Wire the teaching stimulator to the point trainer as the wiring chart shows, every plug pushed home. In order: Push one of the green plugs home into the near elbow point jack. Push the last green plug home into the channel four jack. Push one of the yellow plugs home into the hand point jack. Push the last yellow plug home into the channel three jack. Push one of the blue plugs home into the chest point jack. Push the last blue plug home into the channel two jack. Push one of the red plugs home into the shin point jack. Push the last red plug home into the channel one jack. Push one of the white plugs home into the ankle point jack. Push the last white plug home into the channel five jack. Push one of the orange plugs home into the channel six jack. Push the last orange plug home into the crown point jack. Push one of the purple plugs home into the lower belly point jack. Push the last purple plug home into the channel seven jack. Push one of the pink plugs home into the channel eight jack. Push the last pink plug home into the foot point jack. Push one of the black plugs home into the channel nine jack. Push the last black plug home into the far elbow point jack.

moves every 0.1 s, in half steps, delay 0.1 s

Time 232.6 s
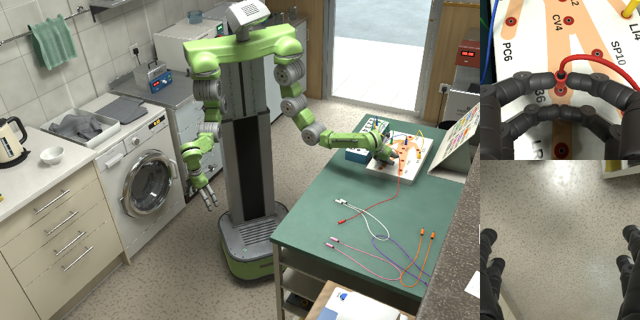C535 R435798609503600504569500428126t518426647i518574647m482574647r482426647e446756680 L655810672549575544568499427007t519512631i518489631m482494631r482506631e570780696

hold
hold
L498500500
hold
L498498500
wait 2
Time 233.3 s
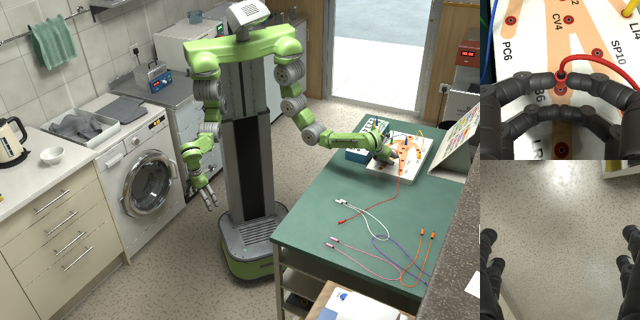C535 R435798609503600504569500428126t518426647i518574647m482574647r482426647e446756680 L655810672549575544568499427007t519512631i518489631m482494631r482506631e570780696

hold
L498500500
L498502500
L498506500
L498508502
L498504500494500506500
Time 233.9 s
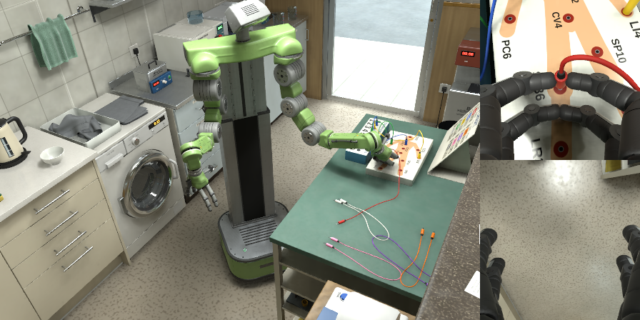C535 R435798609503600504569500428126t518426647i518574647m482574647r482426647e446756680 L655811672549575544568499427007t519512631i518489631m482494631r482506631e570780696

L496502500489500513500
L498500498487500517500
L498498498487500515500
L498498500492500510500
